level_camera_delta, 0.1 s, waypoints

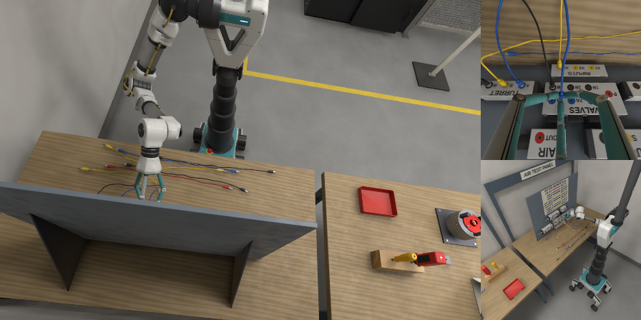R -211 990 272, -7 68 -73, 83 -36 -42, 13, tips 0 -10 199, 10 8 198, -14 8 199. Base. Camera 1964, 12 89 44, 99 -13 0

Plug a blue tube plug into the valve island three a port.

R492502497499498499487t500509497i493488496m500500500 B500500500
